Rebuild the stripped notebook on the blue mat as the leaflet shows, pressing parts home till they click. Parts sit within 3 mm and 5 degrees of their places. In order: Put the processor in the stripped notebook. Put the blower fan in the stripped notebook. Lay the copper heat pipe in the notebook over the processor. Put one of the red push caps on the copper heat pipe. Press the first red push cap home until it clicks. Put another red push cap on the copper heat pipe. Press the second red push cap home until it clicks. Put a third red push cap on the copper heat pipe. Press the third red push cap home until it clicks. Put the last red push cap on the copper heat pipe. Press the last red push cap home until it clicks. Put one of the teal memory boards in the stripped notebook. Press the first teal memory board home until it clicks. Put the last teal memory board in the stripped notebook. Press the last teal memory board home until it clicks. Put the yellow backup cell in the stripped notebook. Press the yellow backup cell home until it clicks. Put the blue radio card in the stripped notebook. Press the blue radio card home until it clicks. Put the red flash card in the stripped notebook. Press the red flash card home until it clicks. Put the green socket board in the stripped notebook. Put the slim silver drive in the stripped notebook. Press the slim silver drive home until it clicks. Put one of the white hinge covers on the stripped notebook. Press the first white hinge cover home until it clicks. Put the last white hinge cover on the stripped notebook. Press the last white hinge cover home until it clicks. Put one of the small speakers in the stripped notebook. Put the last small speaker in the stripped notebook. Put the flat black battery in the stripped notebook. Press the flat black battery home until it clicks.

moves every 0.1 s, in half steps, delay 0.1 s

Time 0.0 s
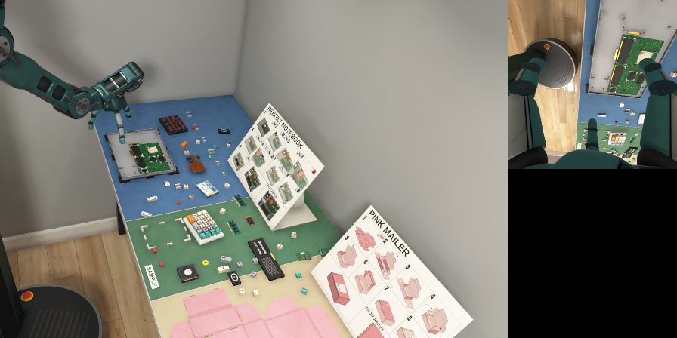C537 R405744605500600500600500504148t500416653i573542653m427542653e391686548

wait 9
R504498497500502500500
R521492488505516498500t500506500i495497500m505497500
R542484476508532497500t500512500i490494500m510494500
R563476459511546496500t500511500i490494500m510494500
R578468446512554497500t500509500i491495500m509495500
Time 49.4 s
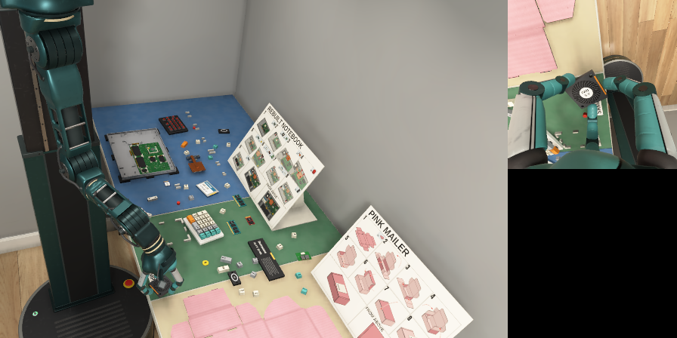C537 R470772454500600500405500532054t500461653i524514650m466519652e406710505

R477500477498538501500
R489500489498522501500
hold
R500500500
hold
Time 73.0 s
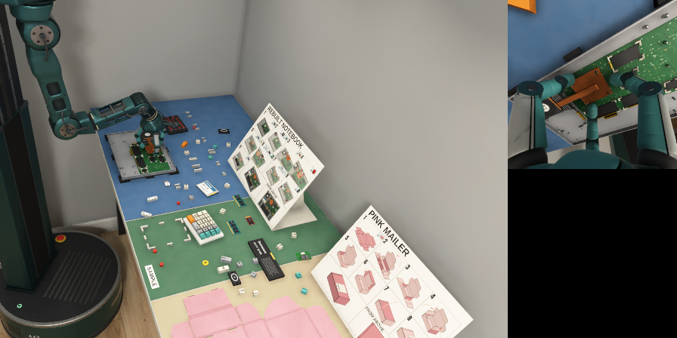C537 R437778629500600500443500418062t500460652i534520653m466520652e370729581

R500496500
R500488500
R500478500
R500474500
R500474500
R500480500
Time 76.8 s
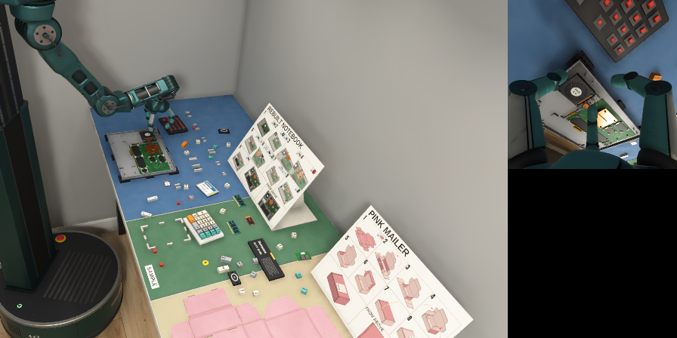C537 R436773659500600500576500435067t500450652i533519645m468518643e398716606

R501500511500486500500t500511489i491495496m509495498
Rt500512487m505497499
Rt500511492i495497500m505497500
Rt500509496i496497500
Rt500506499 B502500501
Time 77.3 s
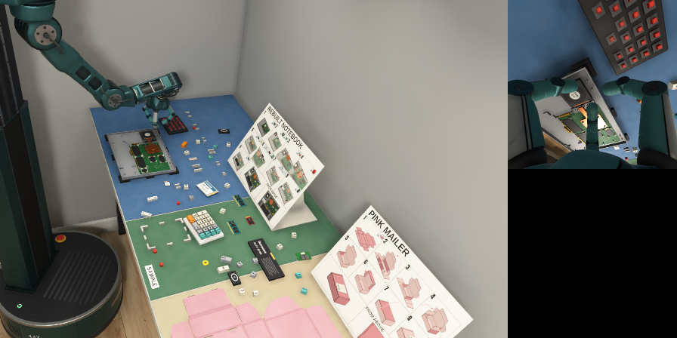C537 R436773662500600500585500447036t500469638i521512637m480512636e401713610

Rt500505499 B510500506
Rt500504500 B523500514
Rt500503499i498499499m502499499 B536501523
R508504501t500506497i493496495m508496495 B548501530
Rt500502500i499500500m501500500 B556502535
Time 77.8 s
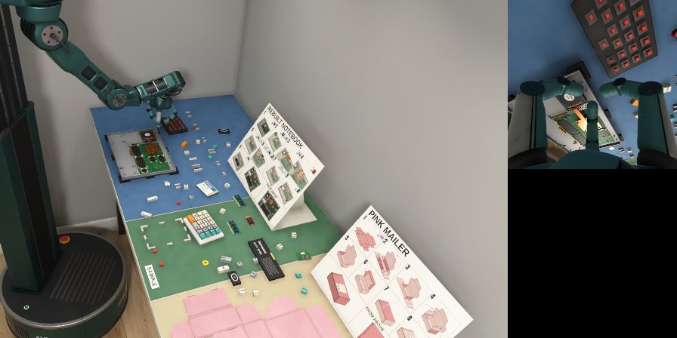C537 R441772664501600500587499450026t500477636i518510636m482510636e408713611

Rt500501501i502501501m498501501 B562502538
B564502540
R497500501 B564502538
B560502537
B553502532
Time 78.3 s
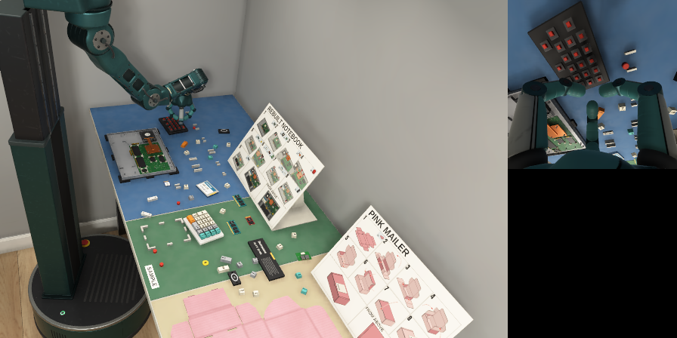C537 R461773676500600500593500462024t500480636i517510636m483510636e435713619

B542501526
B530501518
R495496497 B517501510
R495496497
hold
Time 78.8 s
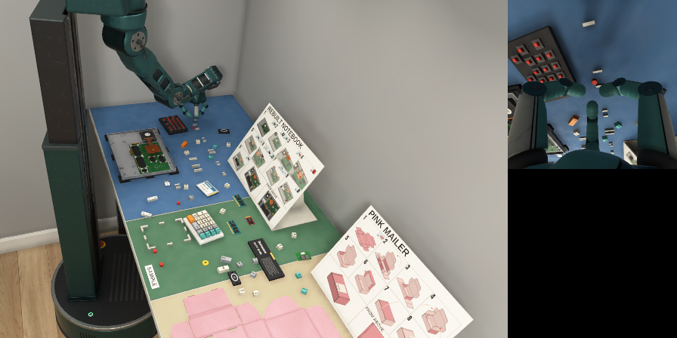C537 R473773685500600500596500471024t500480636i518510636m483510636e452713625

hold
hold
hold
R508508498 B500500500
R511514493500502500500
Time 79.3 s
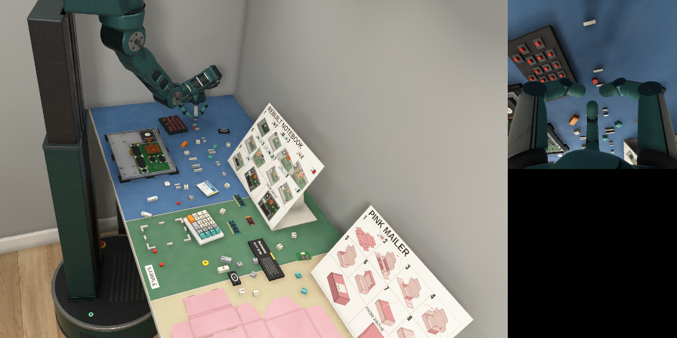C537 R472773684500600500596500471024t500480636i518510636m483510636e452713625

R509516494
R504516498
R502512501
R502510501
R500506500
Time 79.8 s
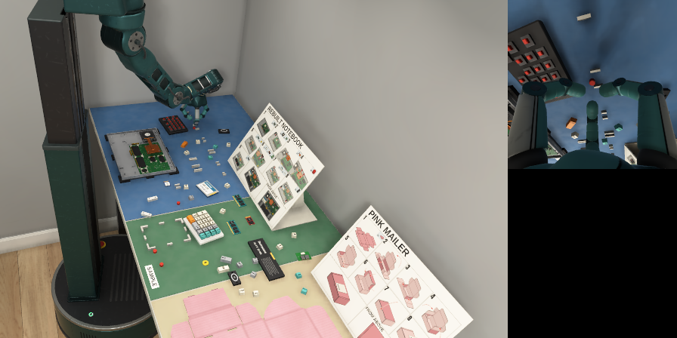C537 R474777683500600500595500470024t500480636i518510636m483510636e453712625

R500504500
hold
hold
hold
R498506499500512500500
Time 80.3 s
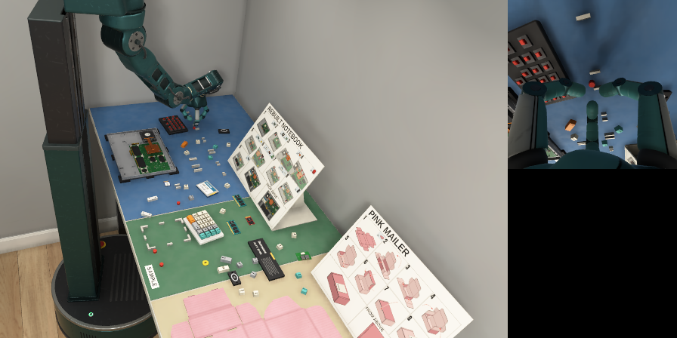C537 R474778684500600500595500470024t500480636i518510636m483510636e453712625

R499514497500526500500
R498520496502534501500
R498520496502536501500
R499520497500534500500
R500520500500528500500
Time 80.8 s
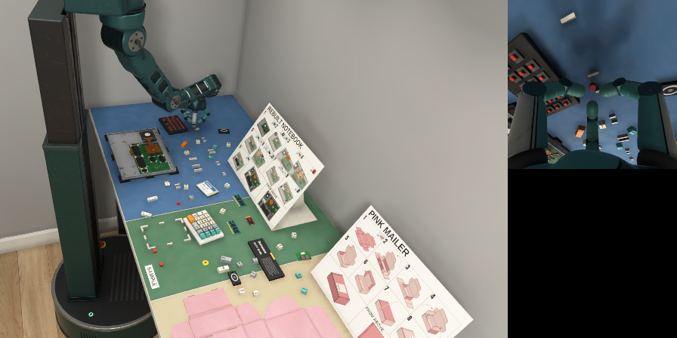C537 R474781683499600500586500450024t500480636i518510636m483510636e450715621

R500524500500516500500
R498524499
R500516500
R500508500
hold
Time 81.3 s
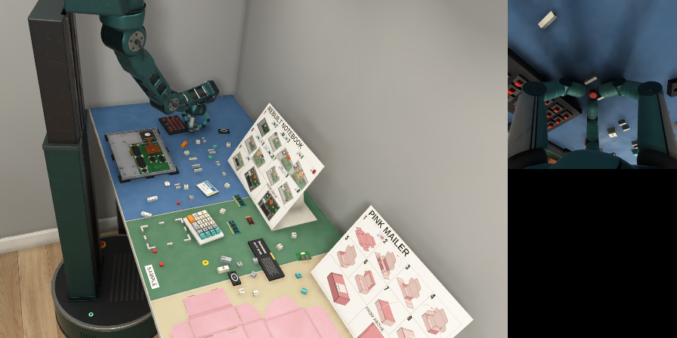C537 R473787683499600500579500438024t500480636i518510636m483510636e449717620

hold
Rt500505500i496498500m504498500
hold
hold
Rt500504500i496498500m504498500
Ri496498501m504498501
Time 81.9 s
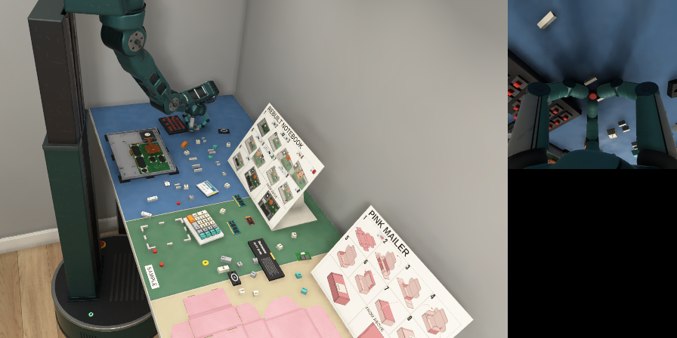C537 R474787683500600500579500439016t500485636i514508636m486508636e449717620

Rt500504501
Rt500504500i496498500m504498500
Rt500500499i499499499m501499499
Rt500501498i496498497m504498497
Rt500503497i493496495m506496495
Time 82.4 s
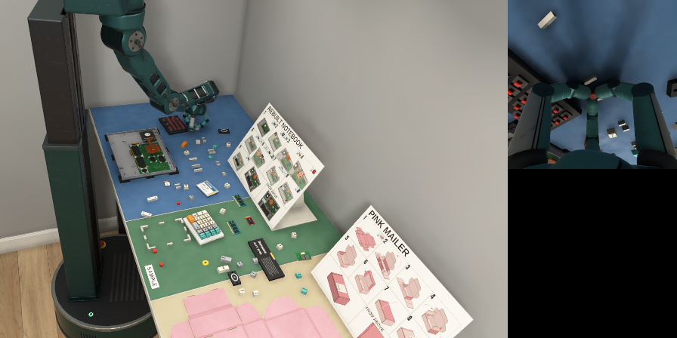C537 R474787683500600500579500439009t500488637i512507637m489506637e449717620

Rt500504497
hold
hold
R500494500
R500486500i495497496
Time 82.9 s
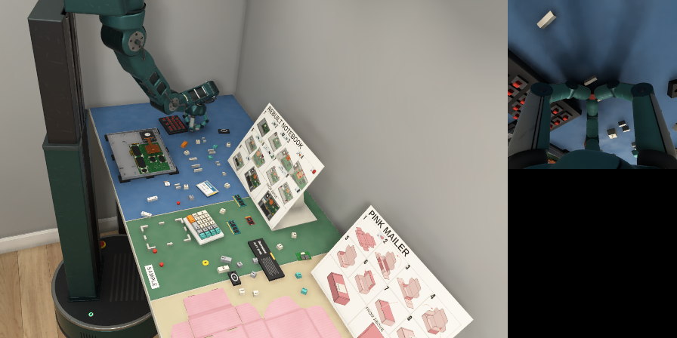C537 R474787683500600500579500439008t500488635i511506636m490506636e449717620

R500480500
R501478498
R501472494
R503464483500498500500
R505466461500496500500
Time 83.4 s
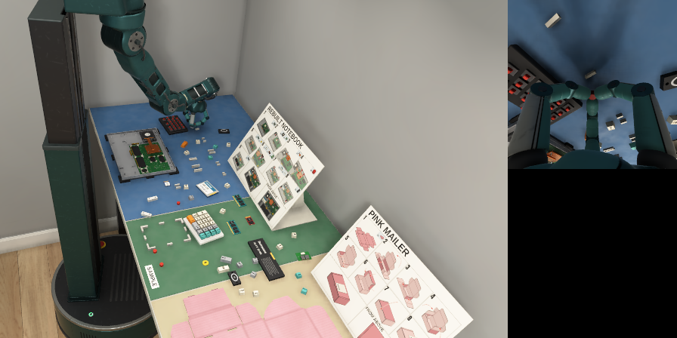C537 R474782682500600500579500439008t500488635i511506635m490506636e449717619

R507476443500496500500
R509486444500496500500
R507494459
R504498479
hold
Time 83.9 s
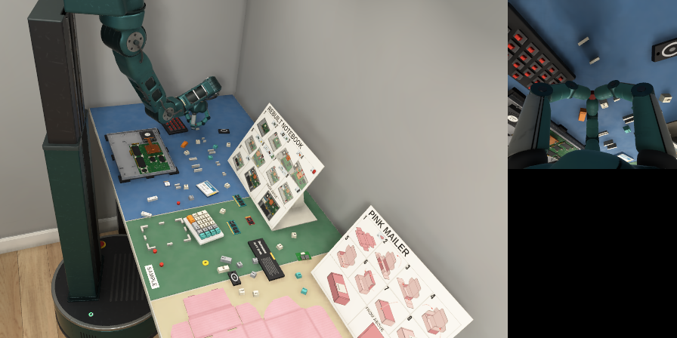C537 R475776671500600501581501441008t500488635i511506635m490506635e446722610

hold
hold
B499500500
B493500502
B481500506
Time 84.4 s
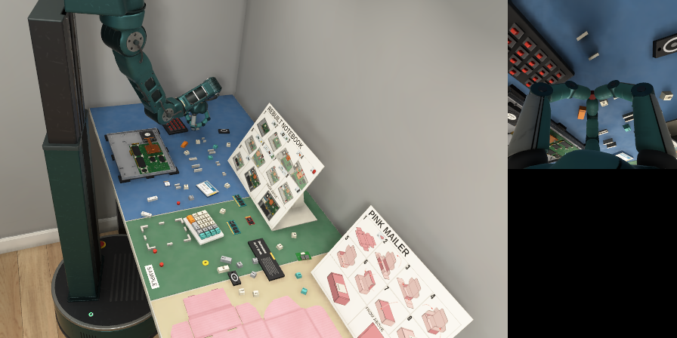C537 R475776670500600500581500441008t500488635i511506635m490506635e446722610

B466500510
B454499514
B445499518
B439499518
B436499518
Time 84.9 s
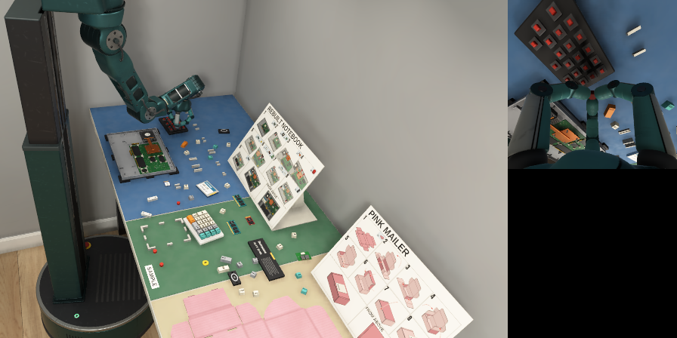C537 R454776670500600500583500444008t500488635i511506635m490506635e427722608

B438499518
B443499517
B451499514
B462499511
B475500506
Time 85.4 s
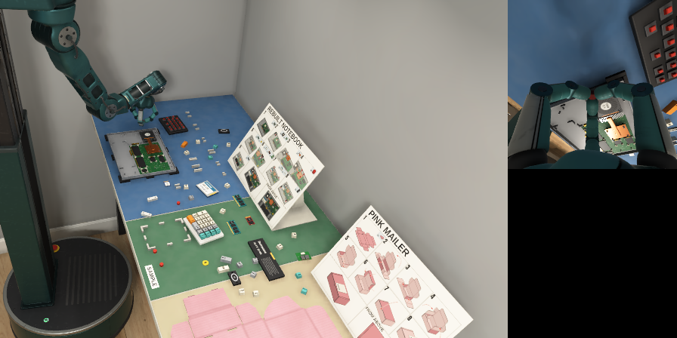C537 R417776667500600500586500450008t500488635i511506635m490506635e394722604

B489500501
B498500492
Ri495496497 B501500477
B500500459
R500500497 B500500444
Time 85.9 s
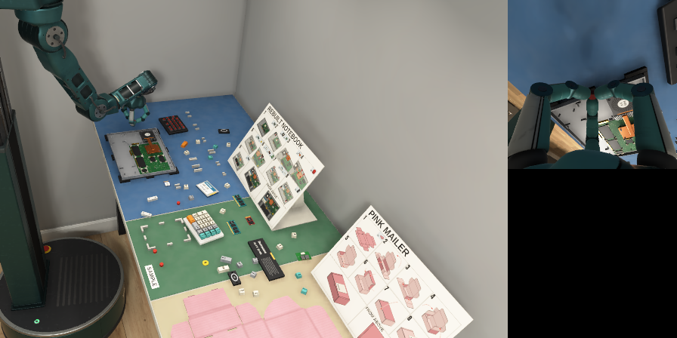C537 R413776664500600500586500448008t500488635i511506635m490506635e388722602

R498498496i495496497 B500500435
Ri495496496m505496496 B500500431
Ri495496496m505496496 B500500433
Ri495496496m504496496 B500500440
R500500500i495496497m504496497 B500500451
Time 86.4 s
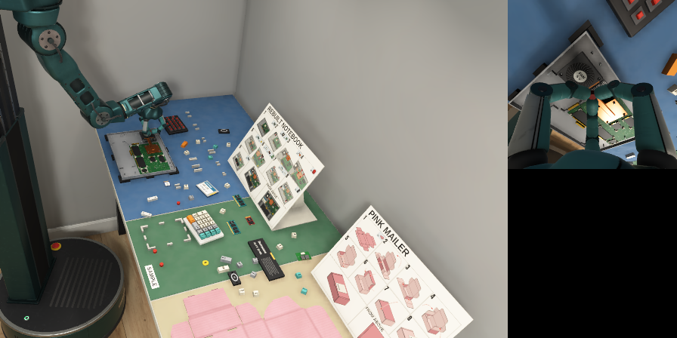C537 R433776647500600500572500430008t500488635i511506636m490506635e395722592

Ri495496497m504496497 B500500466
R497498501i495496497m504496497 B500500484
R497500503i495495496m504496496
Ri495495496m504496497
Ri495495496m504496497
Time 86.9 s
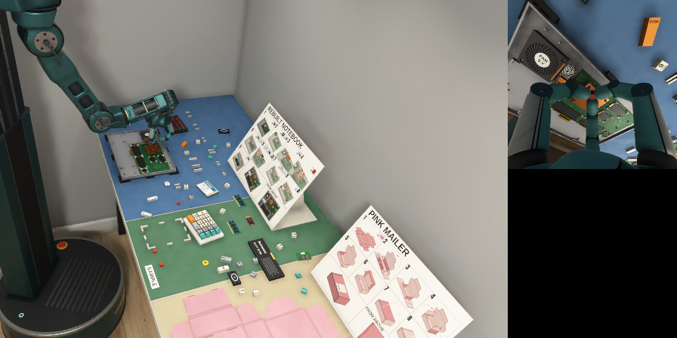C537 R441776637500600500564501423008t500488635i511506636m490506635e397722586

Ri495495496m504496497
Ri495495496m504496497
Ri495495496m504496496
Ri495495496m504496496
Ri495495496m504496497
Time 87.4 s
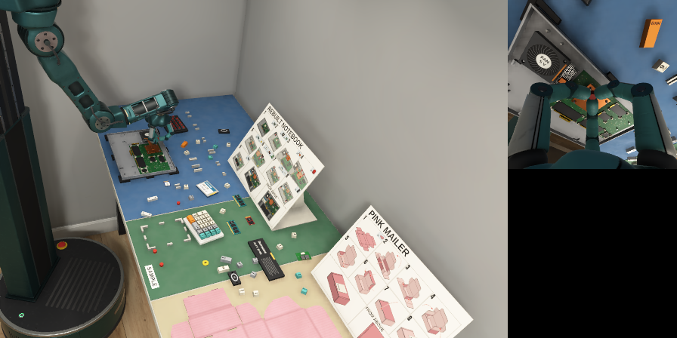C537 R440776637500600500564500423008t500488635i511506636m490506635e397722586

Ri495495496m504496497
Ri495495496m504496497
R498502499i496495496m504496497
R493506496i496495496m504496497
R492510493i496495496m504496497
R495508496i496495497m504496497
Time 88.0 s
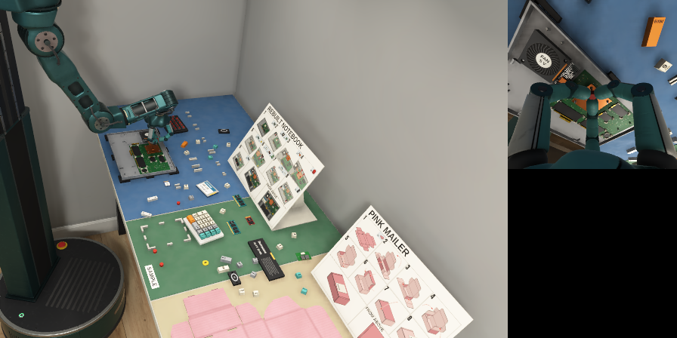C537 R439777637500600500564500423008t500488635i511506635m490506635e397722586

R498508499i496495497m504496497
R500508500i496495496m504496497
R500508500i496495496m504496497
R500506500i496495496m504496497
Ri496495496m504496497
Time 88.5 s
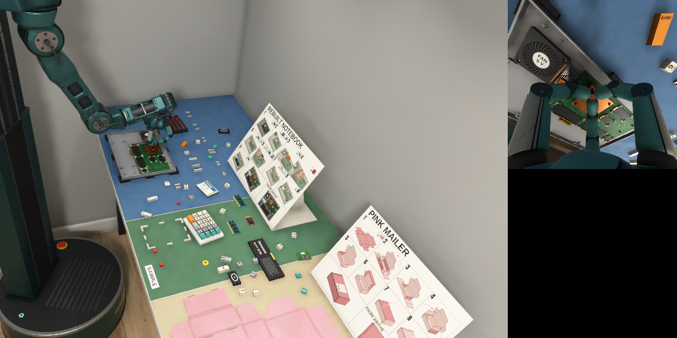C537 R439779637500600500564500423008t500488635i511506635m490506635e396722586

Ri496495496m504496497
Rt500504497i496495496m504496497
Ri496495497m504496497
Ri496495497m504496497
R499502497i496495497m504496497
R499504497498502499500i496495496m504496497
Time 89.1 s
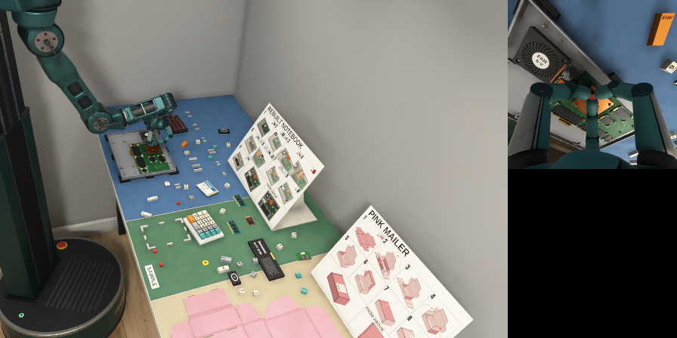C537 R439779637500600500564500423008t500488635i511506636m490506635e396722586

R499506497i496495496m504496497
R499508497i496495496m504496497
R501510498i496495497m504496497
Ri496495497m504496497
R500504500i496495497m504496497
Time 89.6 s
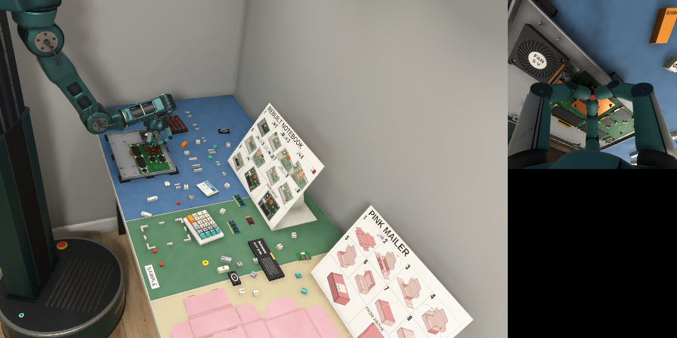C537 R439781636500600500563500423007t500488635i511506635m490506635e396723585

Rt500504498i496495496m503496497
Ri495495496m503496497
Ri495495496m503496497
Ri495495496m503496498
Rt500502499i497497498m502498499
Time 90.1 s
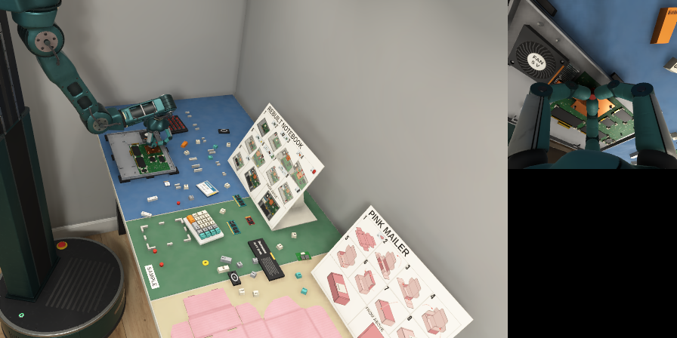C537 R439781636500600499563499423007t500488635i511506635m490506635e396723585

Rt500501500i499499500m501500500
Rt500499500i501500500m499500500
R500502500t500498500i501501500m499501500
Rt500498499i502501499m498501499
Rt500498499m497501500
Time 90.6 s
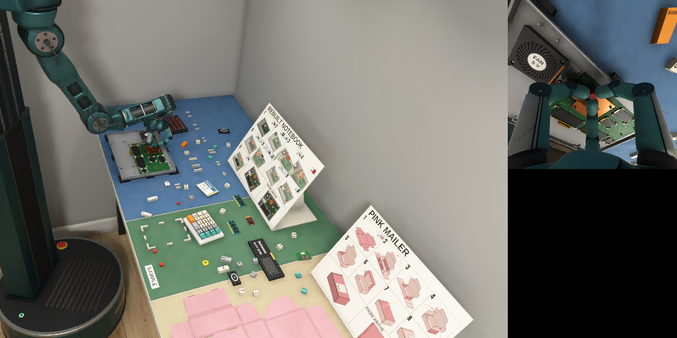C537 R439781636500600499563499422010t500486636i512507636m490506635e396723585

Ri502501500
Rt500499500m497502501
hold
R500496500
R500490500m498501502
